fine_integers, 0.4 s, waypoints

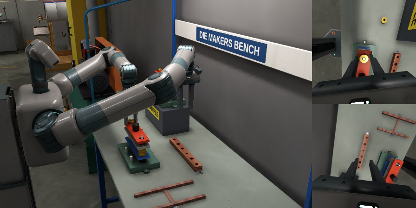R 683 -87 278, 0 -1 -100, -99 -12 0, 43. L 461 97 173, 0 0 -100, 97 24 0, 44. Base. Camera 90 -1334 832, 31 88 -36, 94 -34 -2
68305,-8724,27811,23450,-20853,63,4302,46091,9686,17278,-19356,-24718,-24,4360,0,0,0

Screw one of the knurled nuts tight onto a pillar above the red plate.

68250,-8719,27799,23502,-20729,66,4302,46069,9764,17352,-11035,-29414,8,4359,12,18,0
